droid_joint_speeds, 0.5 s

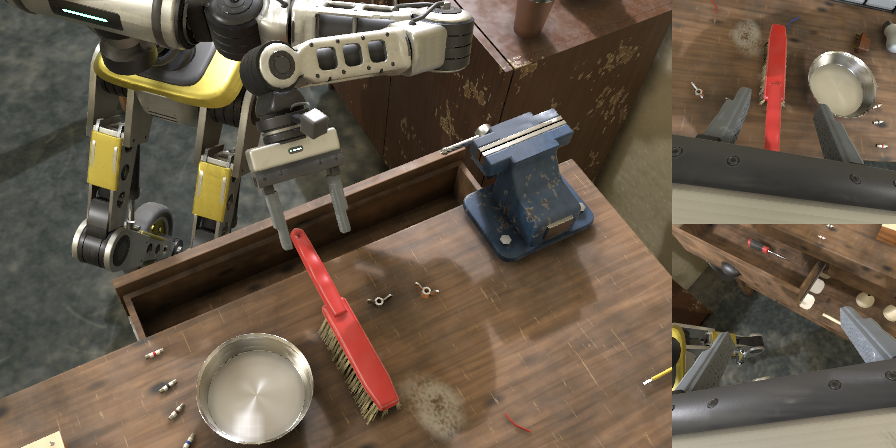R joints 76 45 -29 124 -68 89 -6, 328 -84 1114, 11 74 -66, 99 -6 10, 110. L joints 81 102 -53 140 -116 94 72, 346 444 1040, 59 48 -65, 62 -78 -1, 66. Torso joints 317. Camera 852 630 1862, -53 -17 -83, -32 95 1

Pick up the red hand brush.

[0.00, 0.00, 0.00, 0.00, 0.00, 0.00, 0.00, 0.00, -0.09, -0.07, -0.07, 0.03, -0.15, 0.09, 0.24, 0.40, 0.000]
